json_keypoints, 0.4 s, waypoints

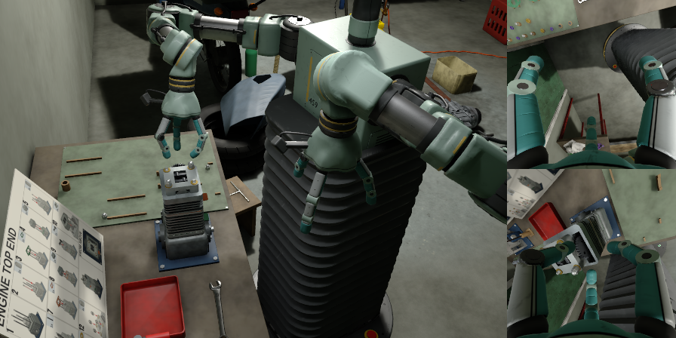R 440 -123 245, 21 23 -95, -94 -22 -26, 55, tips 0 -36 147, 31 17 146, -31 18 146. L 339 302 386, 0 0 -100, 0 -100 0, 142, tips 0 82 147, 71 -41 147, -71 -41 147. Base. Camera 790 778 971, -41 -66 -63, -86 51 3
{"right": {"points": [415.6, -151.4, 358.9, 475.8, -115.0, 254.6, 405.1, -131.7, 235.1], "thumb": [0.0, -36.3, 146.5], "index": [30.5, 17.4, 146.3], "middle": [-30.6, 17.7, 146.3]}, "left": {"points": [338.7, 301.8, 506.4, 338.7, 220.5, 386.6, 338.4, 382.6, 386.3], "thumb": [0.0, 82.0, 146.6], "index": [71.1, -41.0, 146.5], "middle": [-71.1, -41.0, 146.5]}, "base": [0.0, 0.0, 0.000]}

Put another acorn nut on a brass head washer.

{"right": {"points": [406.4, -143.1, 389.0, 439.6, -126.6, 268.8, 372.4, -160.7, 269.2], "thumb": [0.0, -36.2, 146.5], "index": [30.5, 17.6, 146.4], "middle": [-30.1, 17.5, 146.3]}, "left": {"points": [338.9, 302.4, 506.2, 338.9, 221.0, 386.4, 338.6, 383.1, 385.9]}}
